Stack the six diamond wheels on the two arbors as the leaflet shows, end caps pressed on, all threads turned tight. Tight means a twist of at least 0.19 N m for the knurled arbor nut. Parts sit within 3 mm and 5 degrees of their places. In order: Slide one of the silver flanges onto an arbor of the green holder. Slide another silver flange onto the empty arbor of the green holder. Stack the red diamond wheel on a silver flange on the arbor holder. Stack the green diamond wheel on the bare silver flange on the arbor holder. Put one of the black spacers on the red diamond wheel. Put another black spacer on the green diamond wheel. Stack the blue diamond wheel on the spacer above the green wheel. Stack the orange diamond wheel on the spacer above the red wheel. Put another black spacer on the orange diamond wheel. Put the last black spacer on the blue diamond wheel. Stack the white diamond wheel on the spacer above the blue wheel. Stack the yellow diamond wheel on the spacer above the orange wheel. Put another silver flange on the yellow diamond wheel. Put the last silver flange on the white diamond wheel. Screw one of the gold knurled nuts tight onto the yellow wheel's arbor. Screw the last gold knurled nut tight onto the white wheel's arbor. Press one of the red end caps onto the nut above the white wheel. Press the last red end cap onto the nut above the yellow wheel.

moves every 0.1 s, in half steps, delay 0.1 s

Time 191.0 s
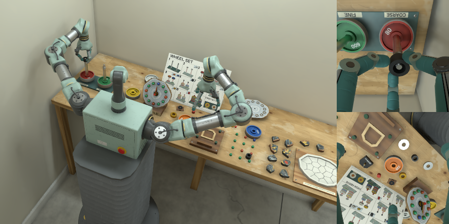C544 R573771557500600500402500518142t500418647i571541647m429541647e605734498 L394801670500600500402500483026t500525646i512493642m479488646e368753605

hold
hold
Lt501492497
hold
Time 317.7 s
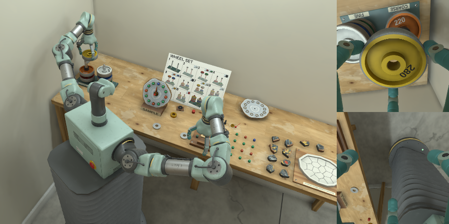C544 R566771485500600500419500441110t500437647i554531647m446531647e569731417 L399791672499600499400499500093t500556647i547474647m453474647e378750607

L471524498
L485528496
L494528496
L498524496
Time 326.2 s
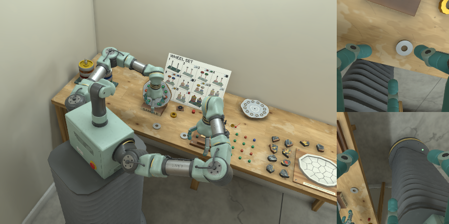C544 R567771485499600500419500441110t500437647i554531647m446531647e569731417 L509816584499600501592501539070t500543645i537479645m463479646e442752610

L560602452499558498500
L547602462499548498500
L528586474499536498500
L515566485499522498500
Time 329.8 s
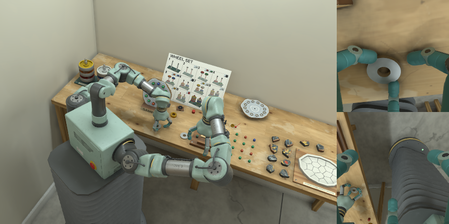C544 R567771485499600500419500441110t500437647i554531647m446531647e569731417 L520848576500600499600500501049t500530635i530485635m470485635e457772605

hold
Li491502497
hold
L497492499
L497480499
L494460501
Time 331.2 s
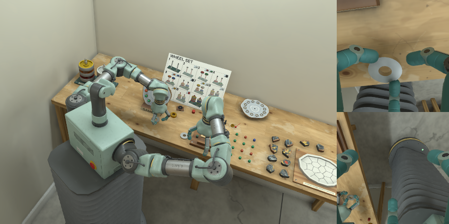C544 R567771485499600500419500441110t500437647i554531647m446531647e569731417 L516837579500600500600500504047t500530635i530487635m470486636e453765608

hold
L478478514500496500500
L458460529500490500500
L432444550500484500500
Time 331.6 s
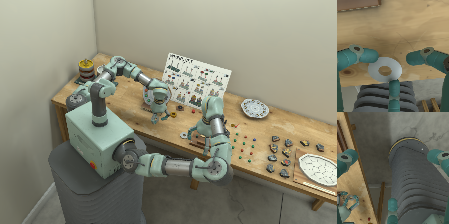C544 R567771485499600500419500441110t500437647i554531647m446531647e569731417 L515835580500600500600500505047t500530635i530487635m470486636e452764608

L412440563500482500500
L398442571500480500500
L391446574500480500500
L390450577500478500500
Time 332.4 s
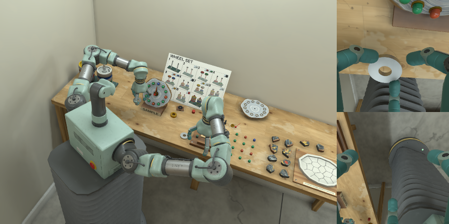C544 R567771485499600500419500441110t500437647i554531647m446531647e569731417 L484819603500600500596500527047t500530635i530487635m470486636e417754615

L390454577500480500500
L390454577500478500500
L390454577500478500500
L391452579500478500500
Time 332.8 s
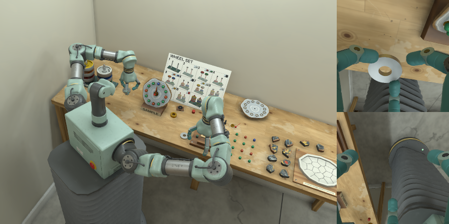C544 R567771485499600500419500441110t500437647i554531647m446531647e569731417 L464811618501600500592499540047t500530635i530487635m470486636e393752612

L390454577501480502500
L392452576501478502500
L392454576501478502500
L392454576500478500500
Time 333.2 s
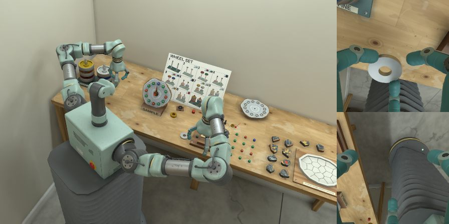C544 R567771485499600500419500441110t500437647i554531647m446531647e569731417 L448804629500600500587500549047t500530635i530487635m470486636e382751609

L390456577500480500500
L390458577500480500500
L390460577501478502500
L389464580501478502500
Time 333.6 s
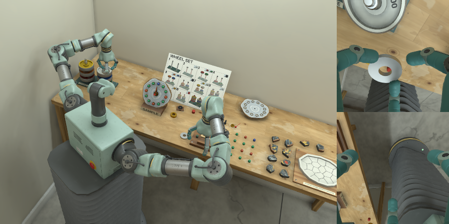C544 R567771485499600500419500441110t500437647i554531647m446531647e569731417 L431798642501600500581499559047t500530635i530487635m470486636e373752605

L389470580501478502500
L387478581501478502500
L388486578501480502500
L394494573501480502500
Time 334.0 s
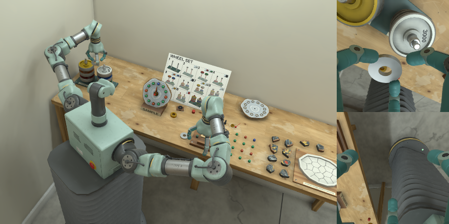C544 R567771485500600500419500441110t500437647i554531647m446531647e569731417 L412794656501600499573500569047t500530635i530487635m470486636e369752603

L406500565503482501500
L428506549503486501500
L447510534501490502500
L471508517
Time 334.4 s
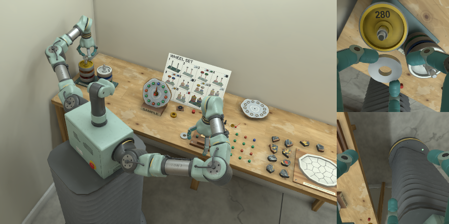C544 R567771485500600500419500441110t500437647i554531647m446531647e569731417 L398794666501600500566500575047t500530635i530487635m470486636e370751603

L486506508
hold
L499500498
hold
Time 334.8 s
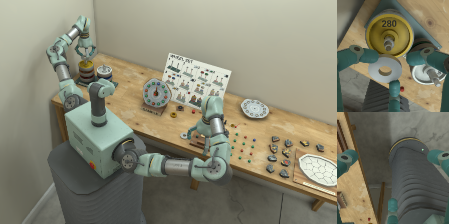C544 R567771485500600500419500441110t500437647i554531647m446531647e569731417 L395796669500600500564500577047t500530635i530487635m470486636e371751604

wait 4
L500494496
L501494493
hold
hold
hold
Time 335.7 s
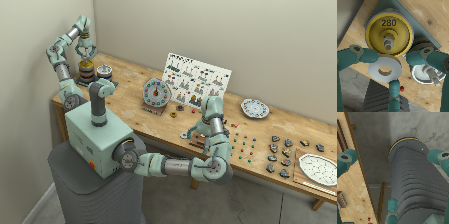C544 R567771485500600500419500441110t500437647i554531647m446531647e569731417 L395796668500600500564500577047t500530635i530487635m470486636e371751604

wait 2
L498504514
L495514528498500501500
L494524536
L495532528
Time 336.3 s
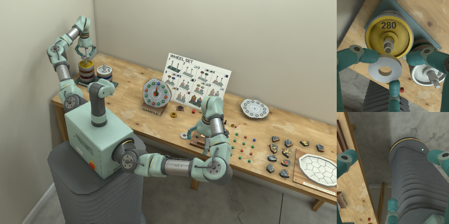C544 R567771485500600500419500441110t500437647i554531647m446531647e569731417 L395797670500600499564501577047t500530635i530487635m470486636e373751605

L497534517
L498534505
L498528501500500500500
L498524496
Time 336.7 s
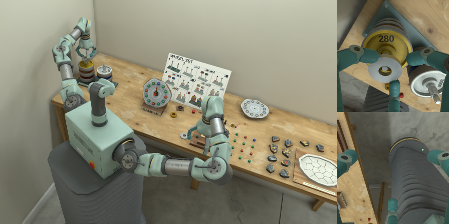C544 R567771485500600500419500441110t500437647i554531647m446531647e569731417 L394803674499600498564502577047t500530635i530487635m470486636e377753607

hold
hold
hold
hold
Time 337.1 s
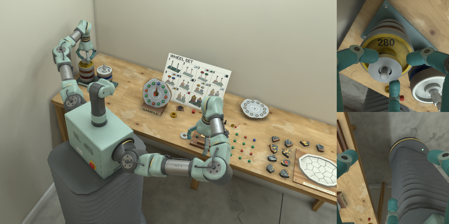C544 R567771485500600500419500441110t500437647i554531647m446531647e569731417 L394806674499600498564502576047t500530635i530487635m470486636e377754607

L500510496
L500522496
L500528496
L501524497t500499499i492501497
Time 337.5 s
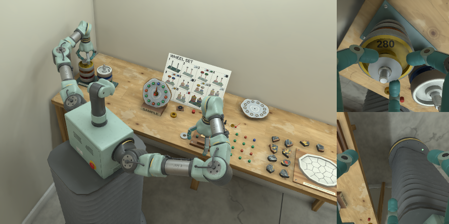C544 R567771485500600500419500441110t500437647i554531647m446531647e569731417 L394809674499600498564502577047t500530635i530487635m470486636e376755607

Lt500501500i494500499m506500499
Lt500503501i498498501m502498501
Lt500506501i501496502m499496501
Lt500505501i501496502m499496501
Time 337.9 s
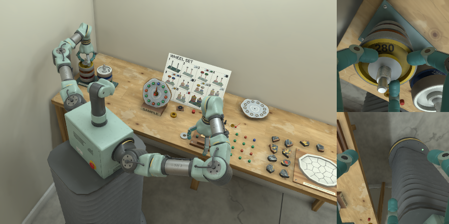C544 R567771485500600500419500441110t500437647i554531647m446531647e569731417 L394811674499600498564502577050t500531636i531486636m470485637e376757607

Li500495501
Lm499498500
hold
L498494496m500499500
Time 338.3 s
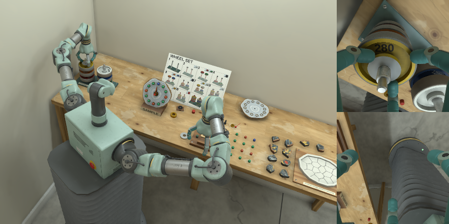C544 R567771485500600500419500441110t500437647i554531647m446531647e569731417 L394811674500600498564502577056t500535636i532481637m468482637e376757607

L498490496t500501501m501500500
L500488496
L500484496i500501500
L500480496
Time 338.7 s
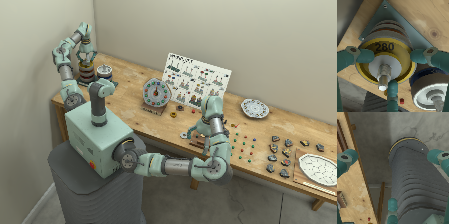C544 R567771485500600500419500441110t500437647i554531647m446531647e569731417 L394810674500600498564502577057t500536637i531481637m469481637e376756607

L500476496
L499476498
L499482498
hold
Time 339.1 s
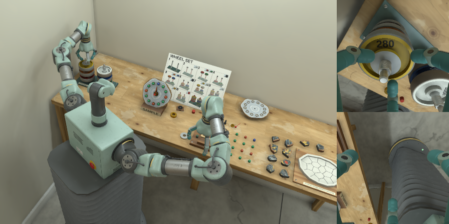C544 R567771485500600500419500441110t500437647i554531647m446531647e569731417 L394807674500600498564502577056t500536637i531481637m469482637e376755607

L500494496
hold
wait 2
L500476496
L500454496t500502502i503498505m496498505
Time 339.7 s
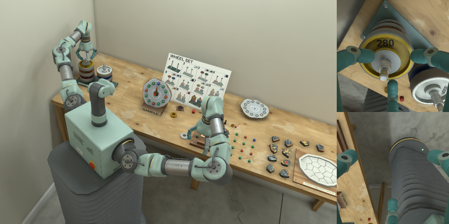C544 R567771485500600500419500441110t500437647i554531647m446531647e569731417 L394807674500600498564502577056t500536637i531481637m469482637e377755607

L501432497t500507508i506497508m494497508
L504424494500498500500
L519430483500492500500e514460498
L540444467500484500500
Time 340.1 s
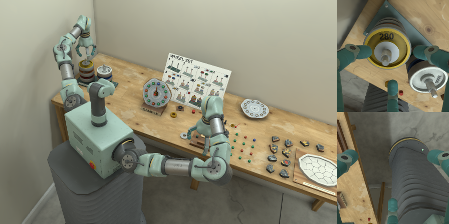C544 R567771485500600500419500441110t500437647i554531647m446531647e569731417 L395797674500600498564502577070t500543645i537478645m463478645e378751607

L569460448500476500500
L592472431500470500500
L607482420500468500500
L613488415500466500500
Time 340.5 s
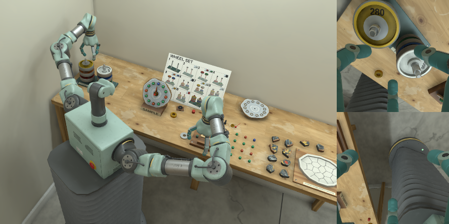C544 R567771485500600500419500441110t500437647i554531647m446531647e569731417 L408791665500600498551501586070t500543646i537478645m463478645e375747605

L617492413500466500500
L619494413500464500500
L619496413499464498500
L619496413499464498500
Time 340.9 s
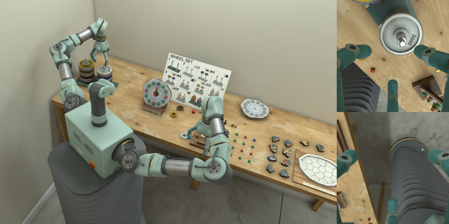C544 R567771485500600500419500441110t500437647i554531647m446531647e569731417 L425790653500600499536501593070t500543646i537478645m463478645e376748606

L617498413499464498500
L618498415500464500500
L618500415500464500500
L618504415500464500500
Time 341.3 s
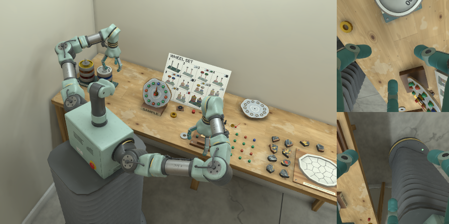C544 R567771485500600500419500441110t500437647i554531647m446531647e569731417 L444790639500600499517501599070t500543646i537478645m463478645e382748608

L617508413499464498500
L617514413501464497500
L615518414501464497500
L616524416500464500500
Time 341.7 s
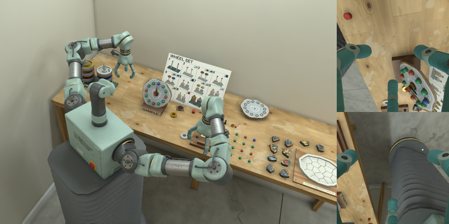C544 R567771485500600500419500441110t500437647i554531647m446531647e569731417 L464792626500600500497500600070t500543646i537478645m463478645e394748612

L614528417500462500500e609512513
L614534417500462500500
L612536418499464498500
L610540418499464498500
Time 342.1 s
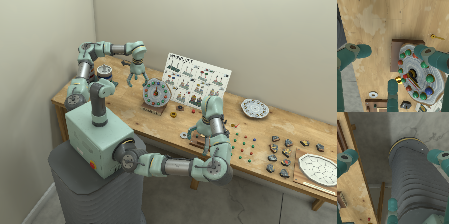C544 R567771485499600500419500441110t500437647i554531647m446531647e569731417 L483797613500600500476500597070t500543646i537478645m463478645e411750614

L611542420499464498500
L609544421500464500500
L610544418500464500500
L610544418500464500500
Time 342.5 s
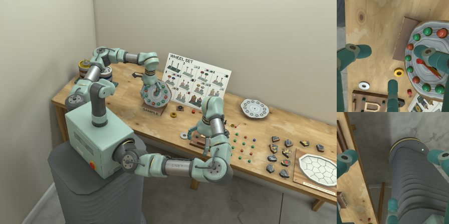C544 R567771485499600500419500441110t500437647i554531647m446531647e569731417 L501804600500600500458500591070t500543646i537478645m463478645e431755614

L610544418501464497500
L609544421501466497500
L609544421500466500500
L609544421500466500500
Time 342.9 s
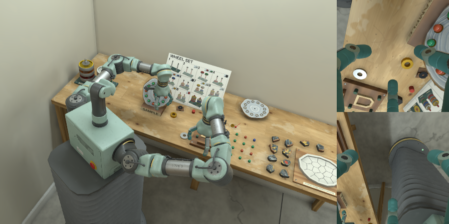C544 R567771485499600500419500441110t500437647i554531647m446531647e569731417 L520812587500600500440500580070t500543646i537478645m463478645e451761608

L609546421500464500500
L608550422501464497500
L604556423501466497500
L597564427499466498500
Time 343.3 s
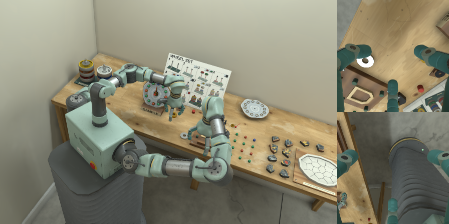C544 R567771485499600500419500441110t500437647i554531647m446531647e569731417 L539820574499600500426499567070t500543646i537478645m463478645e470766597

L585574436500470500500
L569582448500474500500
L546576465502480499500
L526562480501486497500
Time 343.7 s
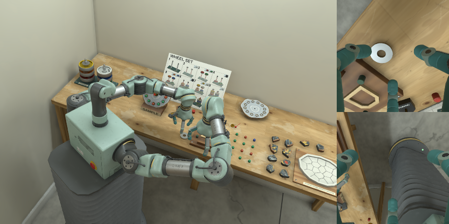C544 R567771485499600500419500441110t500437647i554531647m446531647e569731417 L553832564499600500416499554070t500543646i537478645m463478645e484774583

L509542491
L500524496
L497510499
hold
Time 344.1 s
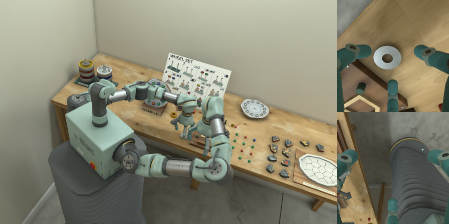C544 R567771485499600500419500441110t500437647i554531647m446531647e569731417 L555840562499600500413499549070t500543646i537478645m463478645e487780579

hold
hold
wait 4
L495498502
L493498503
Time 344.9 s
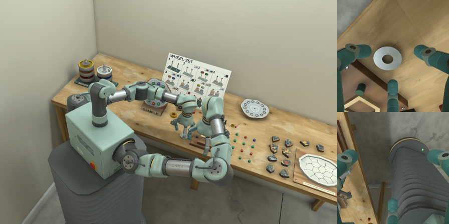C544 R567771485499600500419500441110t500437647i554531647m446531647e569731417 L555840562500600500413500550070t500543646i537478645m463478645e487781579

hold
hold
hold
L496498500
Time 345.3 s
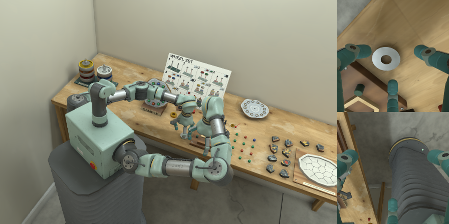C544 R567771485499600500419500441110t500437647i554531647m446531647e569731417 L555840563500600500413500550070t500543646i537478645m463478645e486781579

L494506501
L492514501
L491522500
L494524501
L496524500
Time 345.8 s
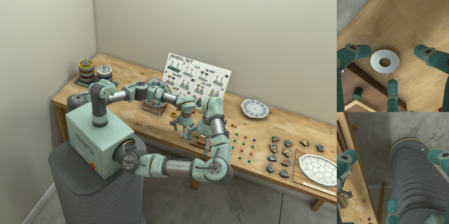C544 R567771485499600500419500441110t500437647i554531647m446531647e569731417 L554842563500600500413500550070t500543646i537478645m463478645e486782580

L496520500t500497496i496502495m504502495
L497516497t500492492i489506487m510506487
L496514500t500489488i490506488m510506488
L496514500t500488491i491505492m509505492
